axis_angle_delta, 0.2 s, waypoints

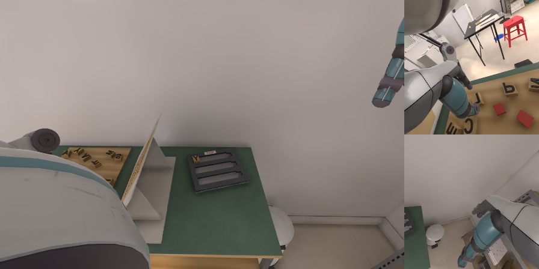R 597 76 1374, 0 0 -100, 100 0 0, 119, tips 21 -14 152, 30 130 154, 6 130 155. L -3 675 886, -2 -3 -100, 39 92 -4, 29, tips 21 -24 153, 22 -92 155, 9 -54 93. Base. Camera 152 65 1495, 53 60 -60, 75 -66 0

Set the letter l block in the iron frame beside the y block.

right position: -0.1 0.0 0.1; rotation: 0.94 0.28 -0.17 0.2
left position: 0.1 -0.3 -2.3; rotation: -0.49 -0.11 0.86 0.1; gripper: 2.7; thumb: 0.0 0.0 0.0; index: 0.0 0.3 0.0; middle: 0.0 0.0 -0.1
base: 0.0 0.0 0.0
